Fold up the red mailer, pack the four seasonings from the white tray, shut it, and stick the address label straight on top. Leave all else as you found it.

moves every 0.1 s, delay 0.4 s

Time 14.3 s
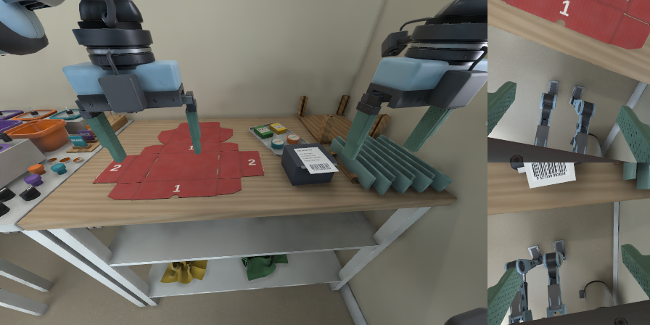C538 R558539305500600499598500520110e618488257 L467539305500600500598500520110e406504261

hold
R500498500 L500498500
R500494500e499493498 L500494500e500503504
R500489499e498487496 L501489499e500503507
R500484499e498481496 L500485499e501498506
R500480500e498478496 L500480499e502493504
R500476500501500500500e497476496 L500475500e503489503
R500473500e497476495 L500473500501500500500e505487503
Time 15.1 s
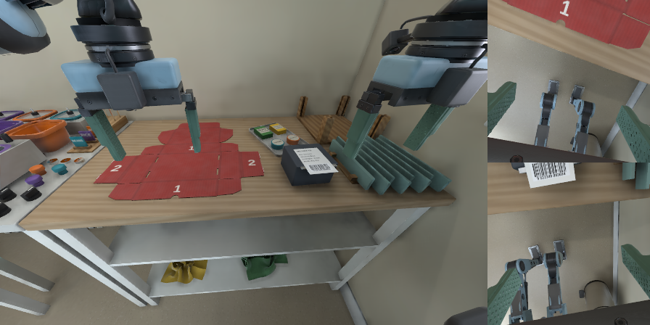C538 R558539306500600499598500520110e617488257 L467539305500600501598500519110e406507263

R500475500e497477496 L500475500e504485501
R500478500e498478497 L500479500e503485500
R500479500e498478497 L500480500e503484500
R500480500e498478497 L500480500e503484500
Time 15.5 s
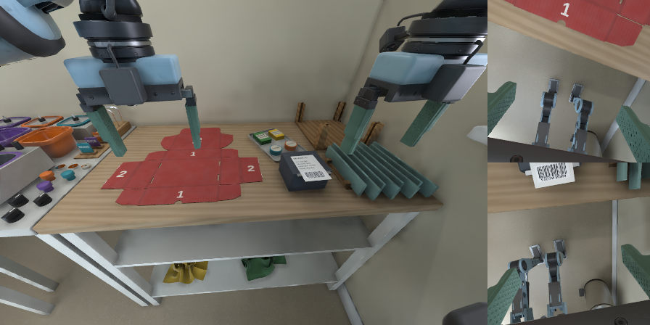C538 R557537308500600500598500520110e616487257 L466537307500600501598500520110e407511267

R500480499e499478497 L500479500e503483499
R500478499e499477496 L500478499e503481499
R500478500e499477496 L500478499e503481498
R500479500501500500500e498477496 L500479500e503481498
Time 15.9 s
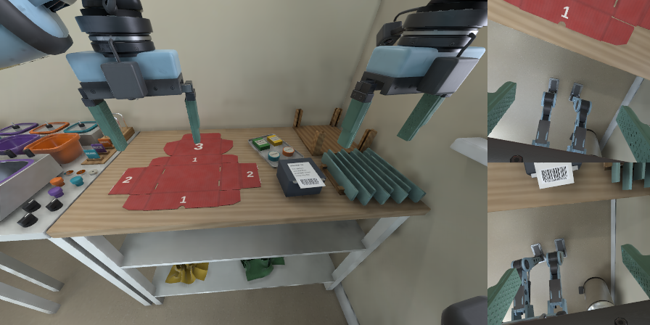C538 R557537310500600500598500520110e614486258 L466537310500600502598500520110e407513270

R500480500e499477496 L500479500e503481497
R500479499e498476496 L500479499501500501500e503480497
R500478499e498476496 L500478499e503480496
R500478500e498476496 L500479500e504479495
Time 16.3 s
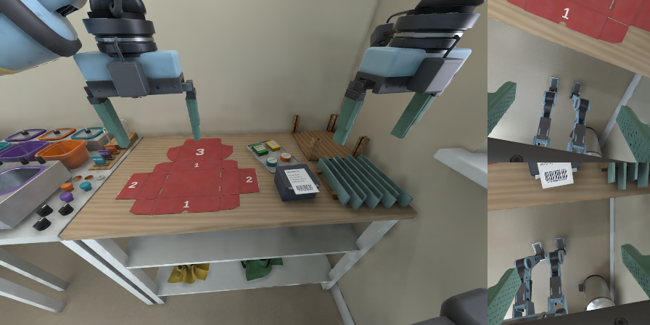C538 R556537313500600501598500520110e613486260 L465537313500600501598500519110e408515272

R500480500e497475496 L500480500e504479494
R500479500e497475495 L500479500e504479493
R500479500e497475494 L500479499e505479492
R500480500e496475494 L500480500e506480492
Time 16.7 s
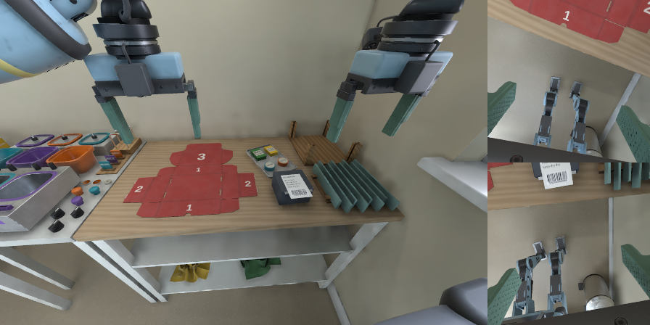C538 R555538318500600501598500520110e611486264 L464538318499600502598500519110e408517275

R500481500e495477495 L500482501e507481491
R500485501e495479496 L500485501e508483490
R500491502499500500500e494481498 L500491502499500500500e508485489
R500496503e494488500 L500497502499500499500e507492492
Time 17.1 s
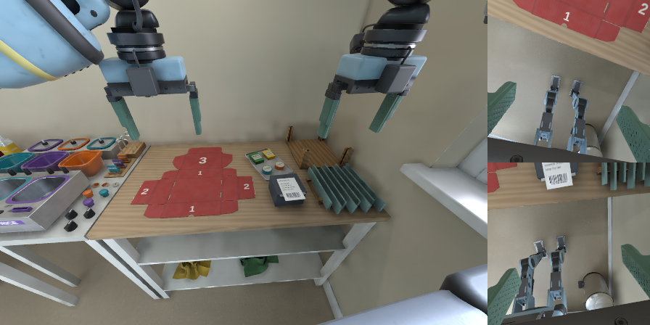C538 R554541327500600501598500520110e607488270 L462540326499600502598500520110e409520281

R499503503499500500500e497498504 L499504503499500499500
L499505502499500500500
R500499500500500500500
hold
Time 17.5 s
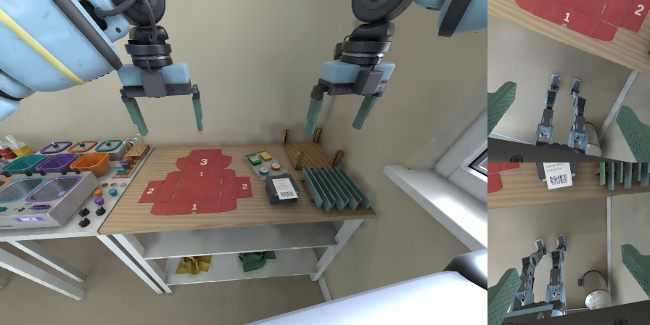C538 R552545337500600500598500520110e602488278 L461544336500600501598500519110e411522286

hold
R500499499 B501500500
B509503500
B522507499
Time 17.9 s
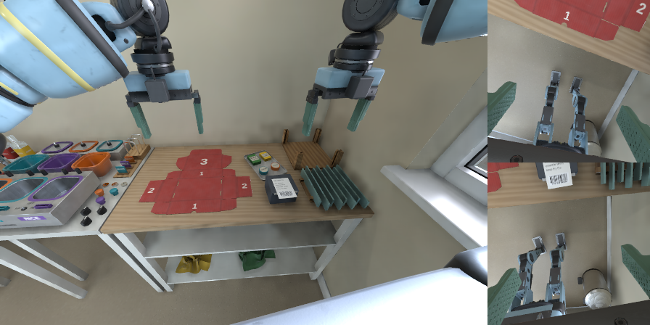C538 R552546337500600499598500520110e602488279 L460546336500600500598500519110e411523286

B537510499
B548513499
B554515499
B555516498
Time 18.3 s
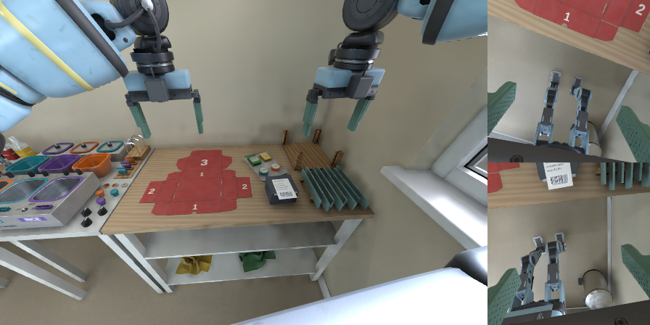C537 R551545337500600500598500520110e601488281 L460545336500600501598500519110e410523288

B552515499
B544513499
B532509499
B518505499
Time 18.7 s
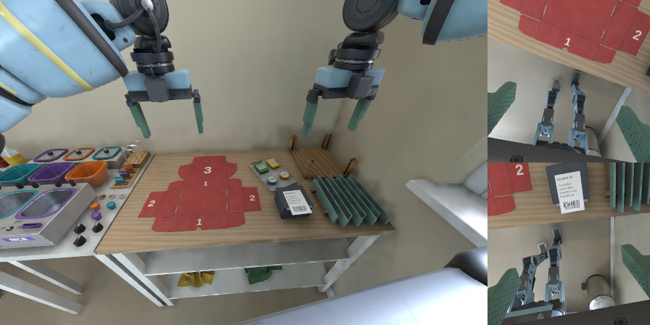C538 R552546337500600499598500520110e604488276 L460546336500600500598500520110e412523283

hold
hold
hold
hold
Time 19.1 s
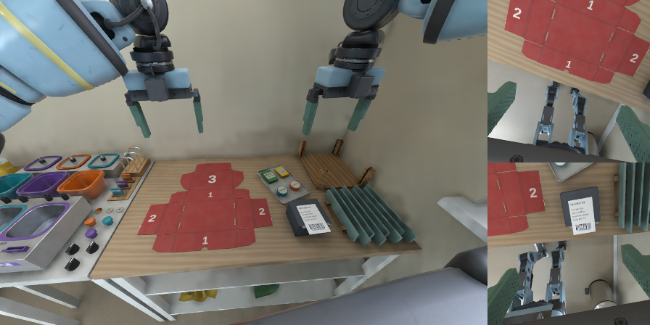C538 R552546337501600499598500520110e603488277 L461546336500600500598500519110e412522285

hold
hold
hold
hold
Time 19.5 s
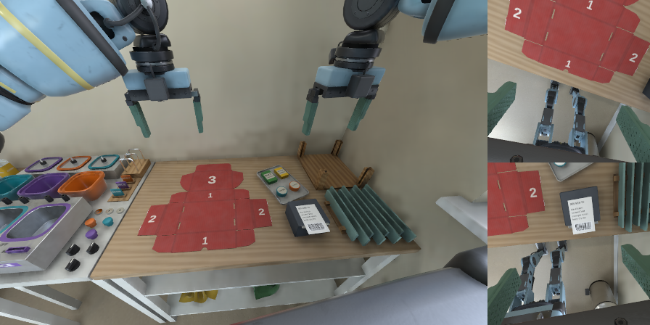C538 R552545337500600500598500520110e602488280 L460545336500600501598500519110e411523287

hold
hold
hold
L501500500500500499500
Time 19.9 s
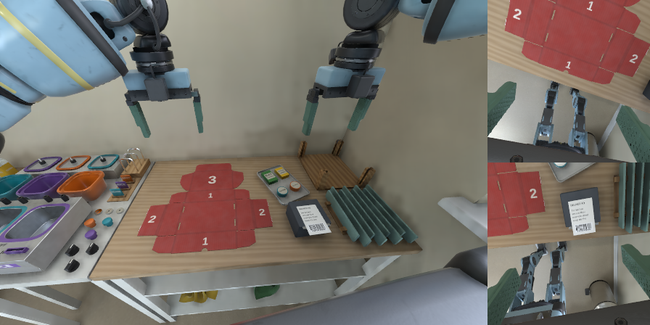C538 R552545337500600500598500520110e602488279 L460545336500600501598500519110e411523286

L504501499500499498500
L508503499499499497500
L511505500499499495500e500500500
L514506500499498493500e498499499
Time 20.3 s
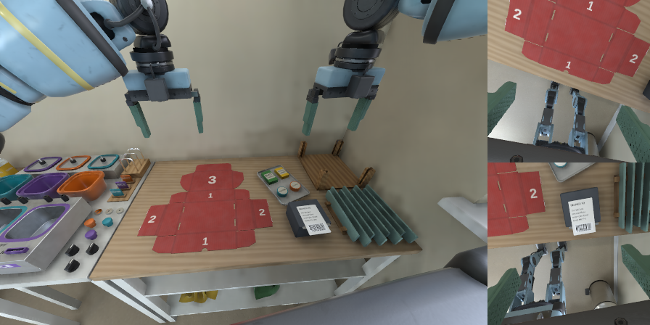C538 R552545337500600499598500520110e602488279 L461546336500600500598500519110e411523286

L516506498498497492500e498500499
L519506497498496490500e498502500
L522507497497496489500e498503500
L525508496496495488500e498503501
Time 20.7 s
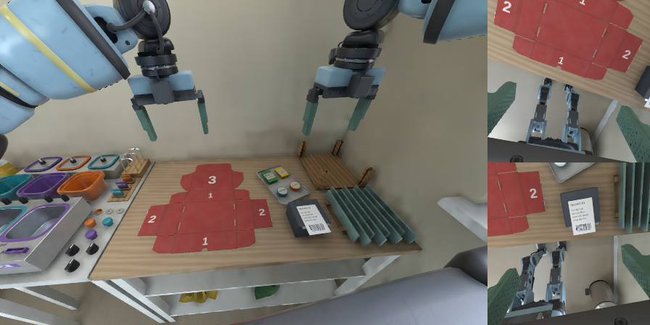C538 R552545337500600499598500520110e602488279 L465548336508600499597493522110e411523286

L528507495494493486500e498504501
L529505495493491484500e497504500
L531503494492490483500e496503499
L532503494490489483500e497505500
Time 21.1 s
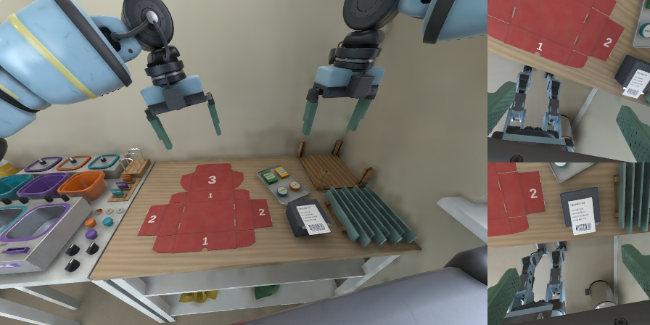C538 R552545337500600499598500520110e602488279 L475551334523597495594479528110e410524286

L533501495488488482500e497506501
L534497495486486481500e496505500
L533495497484484481500e496506500
L531492500482482480500e496506500
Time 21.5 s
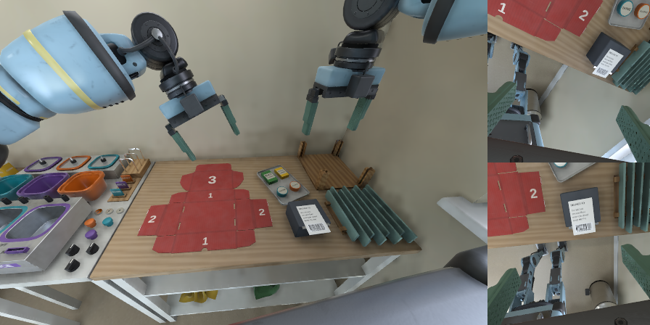C538 R552546337500600499598500520110e602488279 L488553332547587489581462545110e409526287

L529492503479480480500e495506500
L526491507477479481500e495507500
L522491513475477481500e496507500
L518490518473476481500e495507499
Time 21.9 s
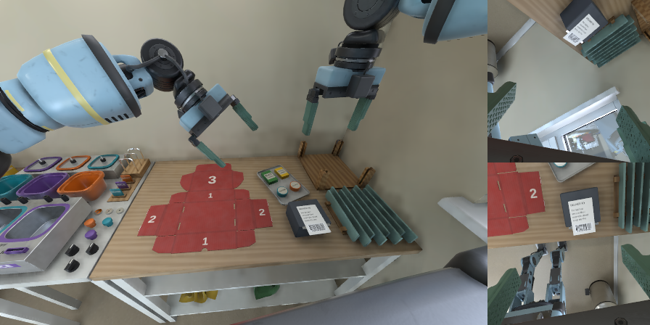C538 R552545337500600500598500520110e602488279 L503551331573566485554456572110e408528286

L512494523470474482500e495507499
L507500529468473483500e495508500
L501504534468472483500e495507499
L494513538466471484500e495508499
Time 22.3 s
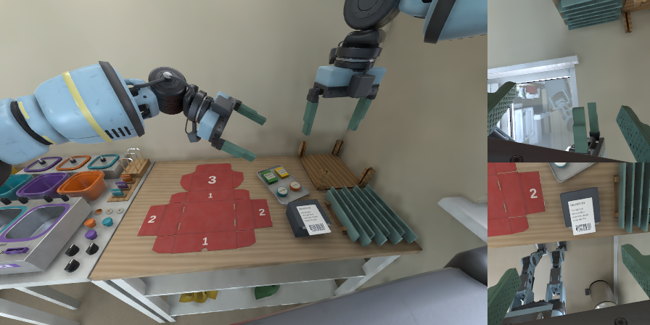C538 R552545337500600500598500520110e602488279 L513546336592538494515479597110e406531286

L486519540465469486500e494507499
L480529539464468487500e494508499
L474538537464467488500e495508499
L468544534464467489500
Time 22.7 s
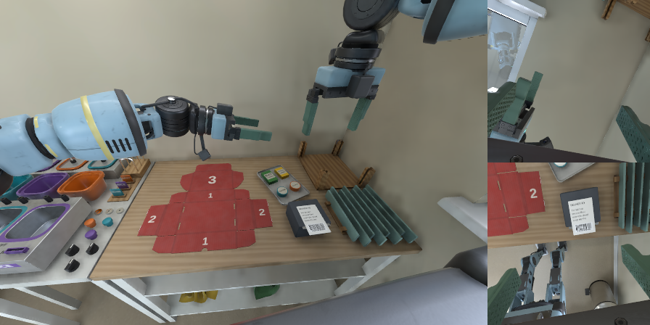C538 R552545337500600499598500520110e602488279 L514549350596517521475531592110e404534286

L462549530464466489500e496506499
L459547526466464489500e497507500
L458543523466463488500e500505501
L461530520469463485500e503503502
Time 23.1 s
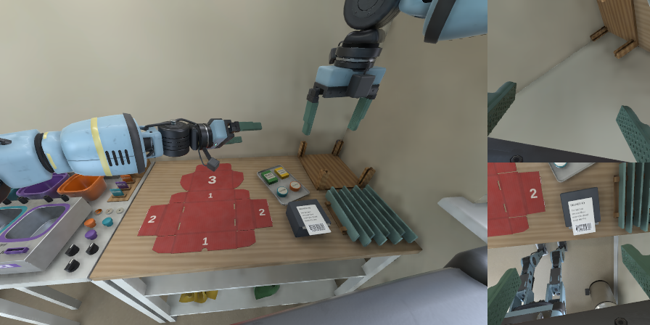C538 R552545337500600500598500520110e602488279 L503564367580522555451577541110e402537286

L464520518472462483500e506503503
L468511515474461481500e507502504
L472505511476462480500
L475504506477463480500
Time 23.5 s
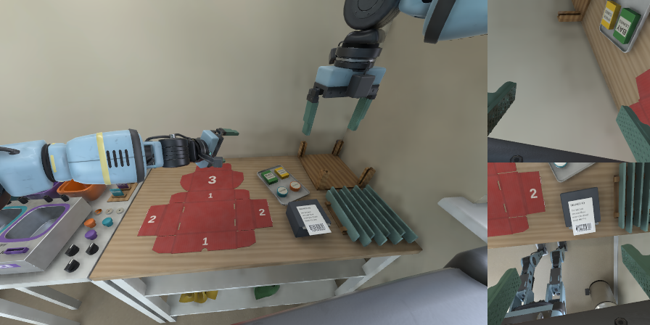C538 R552545337500600500598500520110e603488279 L485582377550543575465589472110e402539286

L478504501478464480500
L480509495478464481500
L482516492478465483500
L483524490478466484500e512515506
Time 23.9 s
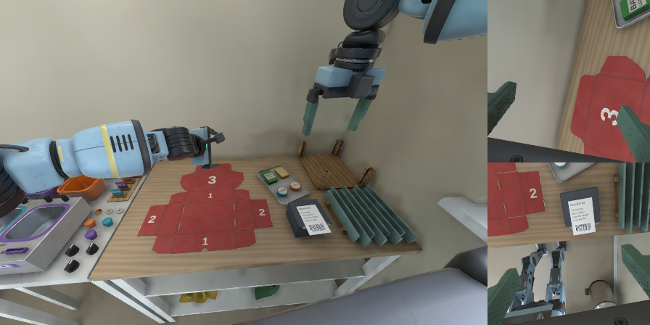C538 R552545336500600499598500520110e603488279 L472585381522562576519573435110e405540287

L484533489478467486500e513522506
L485539488480469489500e513525505
L486541487482472491500e512525504
L488540486483476493500e511524503
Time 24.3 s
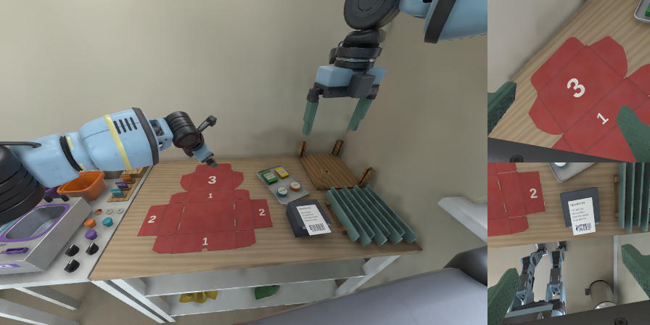C538 R552545337500600499598500520110e602488279 L464592379505581558570538440110e409544290

L491537484484479494500e511523502
L493535484486481496500e510521501
L494530484488483497500e509518500
L495528484488486497500e508517499
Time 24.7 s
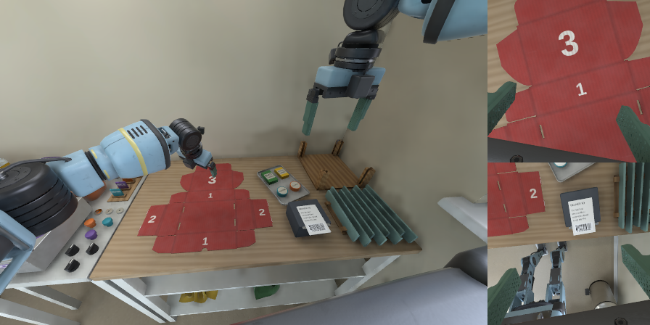C538 R552545337500600500598500520110e602488279 L458610373499594533594512469110e414555292

L496522486490488498500
L498519487491490498500
L499515489493492499500
L498511492495494499500
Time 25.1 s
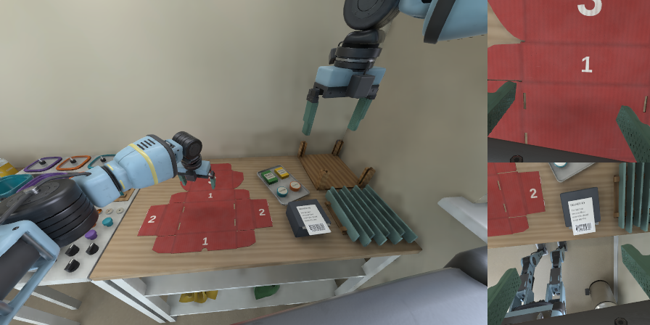C538 R552545337500600500598500520110e602488279 L455625365499599511600502495110e418564292

L499508494497496500500
L499504497498498500500
L500501499
hold
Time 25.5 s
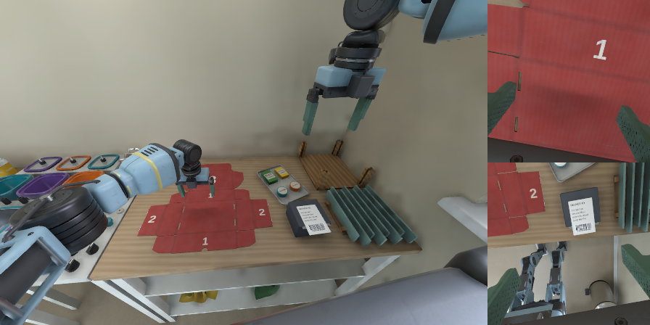C538 R552545337500600499598500520110e602488279 L455631361500600502600500506110e420567292

hold
hold
B500503498
B501510493
B502517488
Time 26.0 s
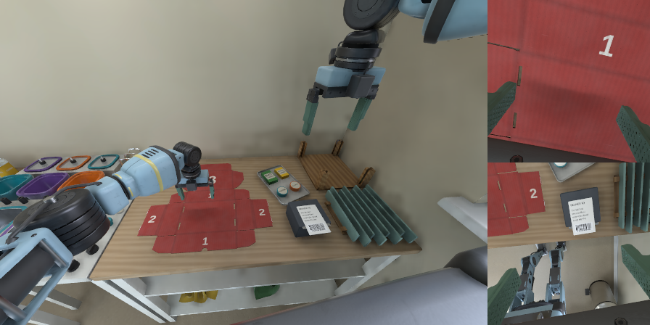C538 R552545337500600499598500520110e602488279 L454632360500600500600500507110e421568292

B502524484
B502529481
B503531479
B503531479
B503529480
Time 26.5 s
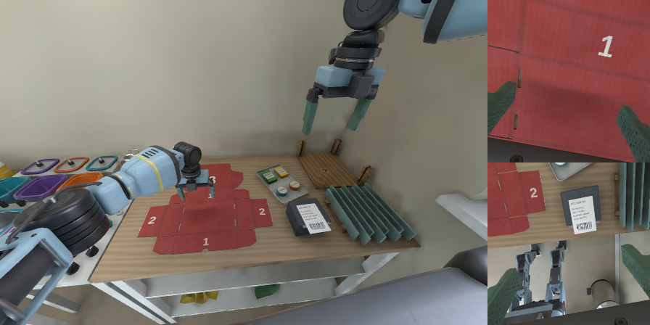C538 R552545337500600499598500520110e601488278 L454632360500600500600500507110e419568292

B503525483
B502519487
B501512492
hold
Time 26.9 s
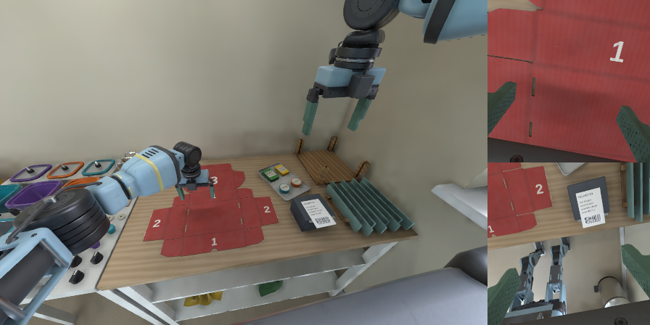C538 R552545337500600500598500520110e601488278 L454632361500600500600500507110e420568292

hold
B500500500
R501500500
R501499500
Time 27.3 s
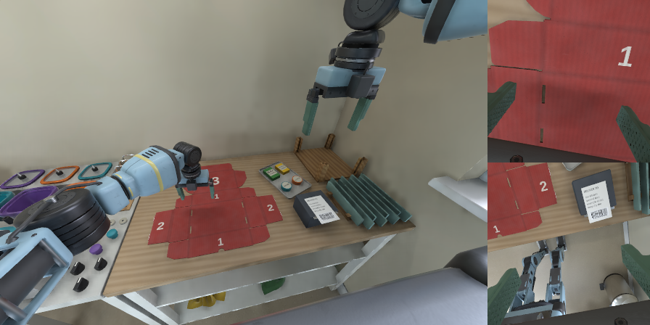C538 R552545337500600499598500520110e603488279 L455632361500600500600500507110e421568292

R505498499501501500500
R511498499
R516497499501502501500
R520496498501502501500e512501489
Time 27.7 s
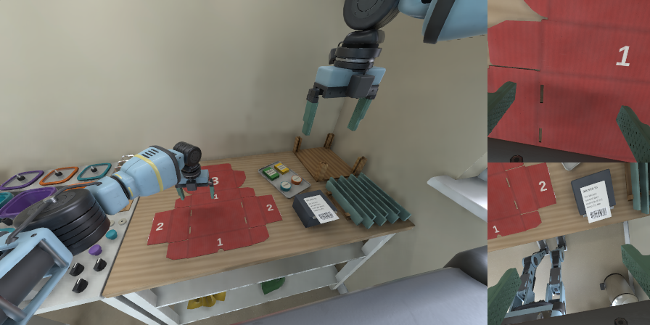C538 R552545337500600499598500520110e603488279 L454632360500600500600500507110e421568292

R522496497501502501500e512500486
R525496496501502501500e516503484
R529497495501503502500e519506484
R531497493502503502500e522508481
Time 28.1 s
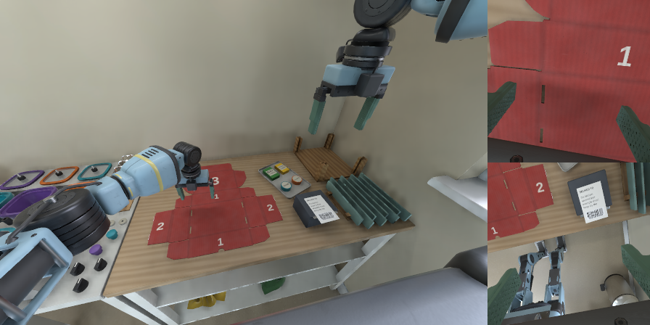C538 R558544336499600501598501518110e607489275 L454632361500600500600500507110e421568292

R532499491501503503500e523510480
R532503490500502503500e523513480
R531504489501501504500e524515479
R530507487501501505500e525519479
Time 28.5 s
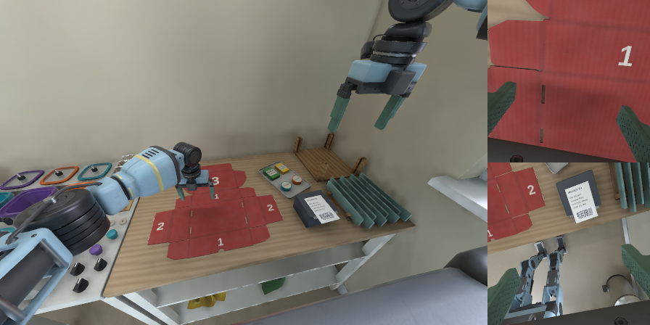C538 R569542334497600503599503514110e616491268 L454632361500600500600500507110e421568292

R529509486500500506500e525522480
R526514486499499506500e523526483
R521517487500498506500e523529484
R516520487500497507500e522533487
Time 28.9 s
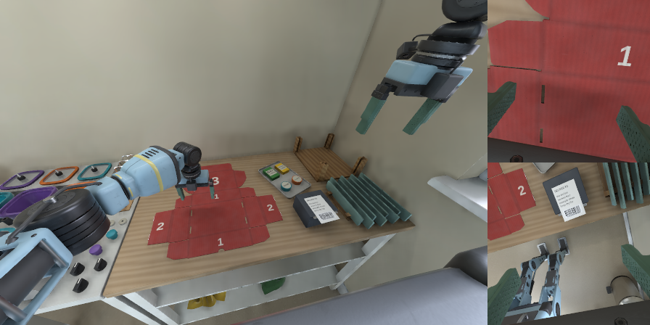C538 R582544330491599505599509512110e626498259 L454632361500600500600500507110e421568292

R511520487500495508500e520534489
R505525488499493508500e517536495
R499525491499491507500e514537499
R492525492499489507500e511538505
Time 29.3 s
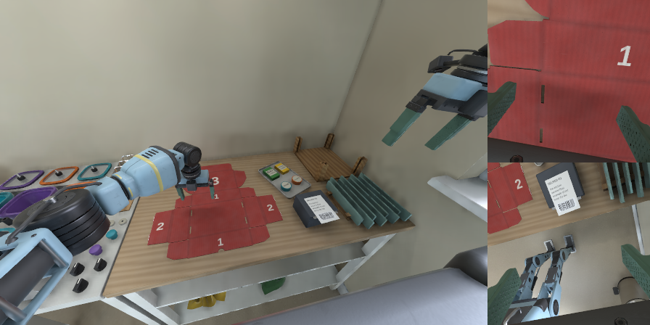C538 R593550324481598504597519514110e637511252 L454632360500600500600500507110e421568292

R486524493500487507500e509539508
R481521494501486507500e506538511
R476521495501485506500e502538518
R472519497501483505500e499534522
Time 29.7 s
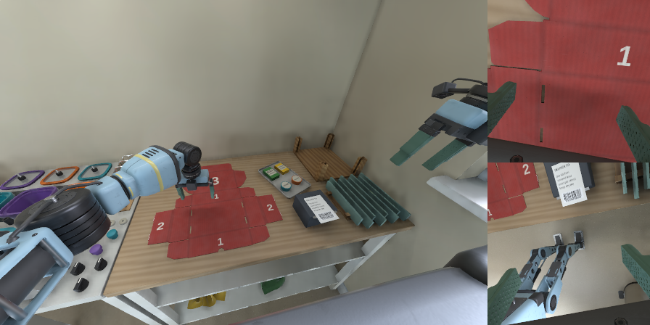C538 R594561319469595500592530525110e643528251 L454632360500600500600500507110e420568292

R469515498503482504500e495529525
R466513497503481503500e493526527
R464509496504480502500e489521531
R463506495505479501500e487517532
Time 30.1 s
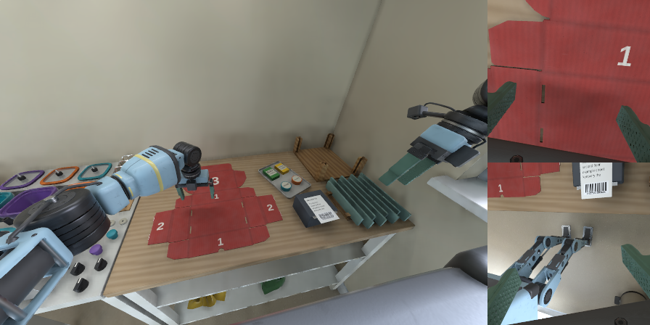C538 R585570317460591494581539545110e644544258 L454632361500600500600500507110e420568292

R464506495505479500500e485513533
R466502495506479499500e483507532
R467500494506479498500e482502532
R469499492507480497500e481497530
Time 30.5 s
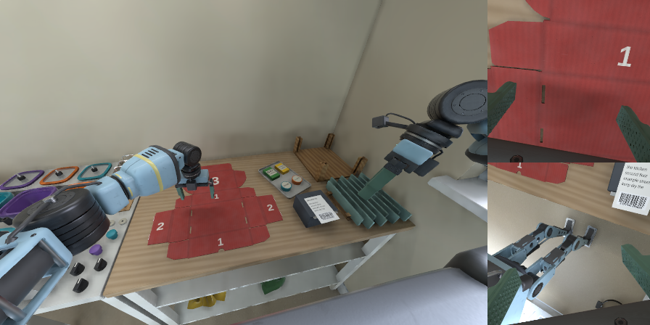C538 R570575315459590486562538568110e640554271 L454631361500600500600500507110e421568292

R472500492507481495500e481496529
R476498493507482495500e480492527
R478498493507482495500e480489524
R480498493507483494500e480488522
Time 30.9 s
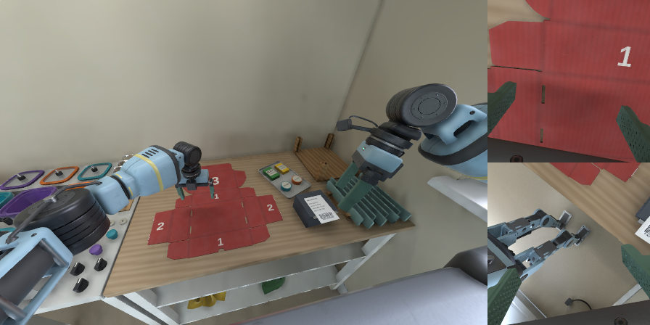C538 R555576312466593482537530588110e632555285 L454631361500600500600500507110e421568292

R483497493508485494500e481486519
R486499494507487494500e483486516
R489499495506488494500e484486514
R491497495506489494500e485485512
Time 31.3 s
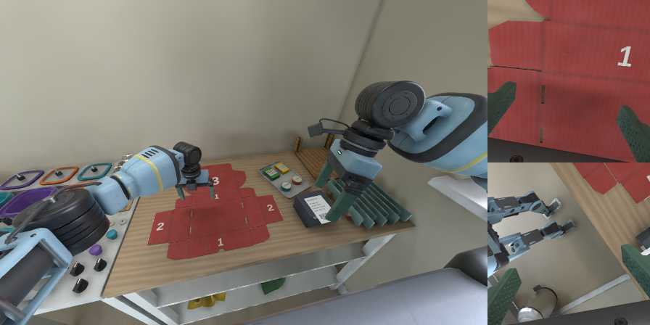C538 R544575309480597486510516598110e623551296 L454631361500600500600500507110e421568292

R492499496505491495500e488487509
R494499497504492495500e488488508
R495498497504493496500e490489506
R496499498503495497500e492492504
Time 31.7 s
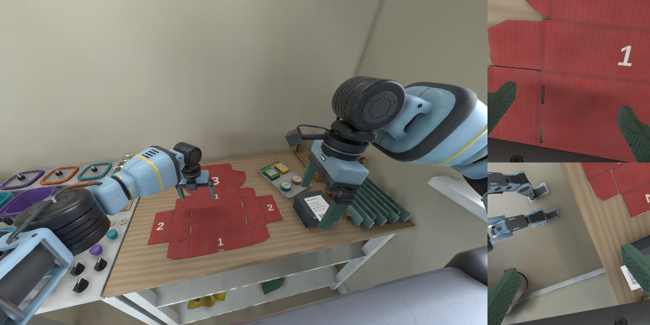C538 R538574306492599493493506600110e616544302 L454632360500600500600500507110e421568292

R498499499502496498500e494494503
R499500499501498498500
hold
hold
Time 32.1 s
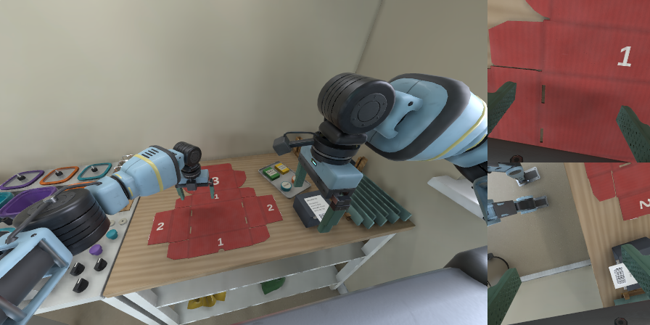C538 R536574305498600498483501599110e611540305 L454632360500600500600500507110e421568292

hold
hold
hold
R487518503500499500482
